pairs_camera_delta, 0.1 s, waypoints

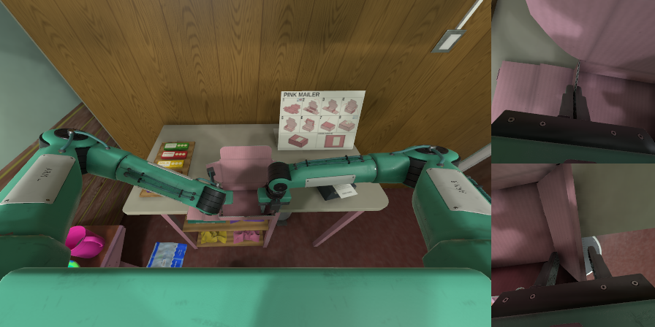R 97 183 653, -2 68 73, 100 -1 5, 48. L -102 136 688, -1 15 99, 100 -1 1, 2. Base. Head 0 50. Camera 1507, 0 -64 -77

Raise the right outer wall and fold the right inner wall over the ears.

R: position x=+1 y=+2 z=+0 rotation rx=-0.2 ry=+0.3 rz=+0.1 grip=-1 | L: position x=+0 y=+0 z=+1 rotation rx=+0.0 ry=+0.0 rz=+0.1 grip=-2 | base forward=+0 left=+0 turn_left=+0.0 | head pan=+0.5 tilt=-0.1
